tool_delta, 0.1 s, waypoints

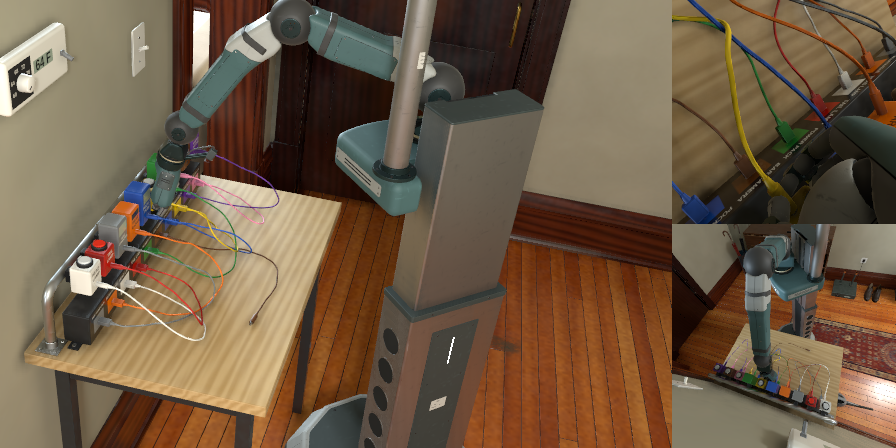R -302 1088 1670, -21 77 60, -19 57 -80, 0, tips 20 38 105, 19 56 109, 7 45 63. Base. Camera 1216, 6 55 83, 99 -11 0

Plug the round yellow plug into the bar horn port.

R500498497500500500501t501522484i505477481m500499501 B500500500
